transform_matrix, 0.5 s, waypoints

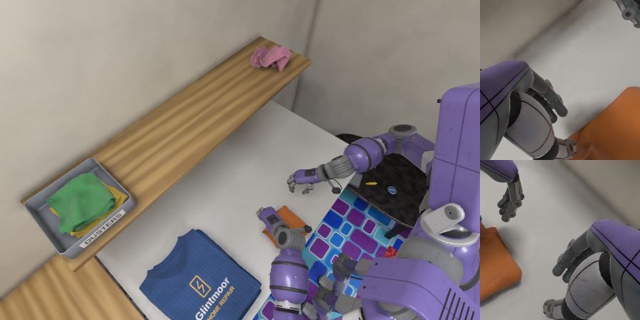R 428 -74 878, 0 9 -100, 91 42 4, 31, tips 15 24 124, 21 70 125, 4 70 125, -12 70 122. L 451 90 833, 14 -13 -98, -93 32 -18, 30, tips 15 -24 124, 21 -69 125, 4 -70 125, -12 -70 122. Base. Camera 305 451 1826, 36 -42 -83, -76 -65 0
right matrix: -0.421 0.907 0.005 0.428 0.904 0.419 0.086 -0.074 0.076 0.040 -0.996 0.878; gripper: 0.031; thumb: 0.015 0.024 0.124; index: 0.021 0.070 0.125; middle: 0.004 0.070 0.125; ring: -0.012 0.070 0.122
left matrix: -0.340 -0.930 0.142 0.451 -0.938 0.324 -0.126 0.090 0.071 -0.176 -0.982 0.833; gripper: 0.030; thumb: 0.015 -0.024 0.124; index: 0.021 -0.069 0.125; middle: 0.004 -0.070 0.125; ring: -0.012 -0.070 0.122
base: 0.000 0.000 0.000

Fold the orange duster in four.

right matrix: -0.427 0.904 0.000 0.429 0.901 0.425 0.084 -0.073 0.076 0.036 -0.996 0.878; thumb: 0.015 0.023 0.125; ring: -0.012 0.069 0.122
left matrix: -0.285 -0.957 0.051 0.436 -0.956 0.280 -0.086 0.131 0.068 -0.073 -0.995 0.848; gripper: 0.031; index: 0.021 -0.070 0.125; middle: 0.004 -0.069 0.125
